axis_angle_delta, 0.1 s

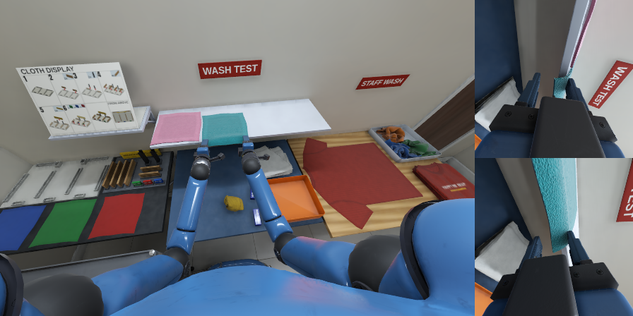R 686 -114 1144, 94 -3 -33, 33 -1 94, 53. L 680 96 1143, 94 -5 -33, 33 -2 94, 53. Base. Head -6 52. Camera 105 -8 1761, 61 -7 -79, -11 -99 0

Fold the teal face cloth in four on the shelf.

right position: 0.3 0.0 0.0; rotation: -0.06 -0.99 -0.13 6.1; gripper: 4.9
left position: 0.3 0.1 0.0; rotation: -0.08 -0.98 -0.18 5.6; gripper: 4.9
base: 0.0 0.0 0.0
head: 0.1 0.1
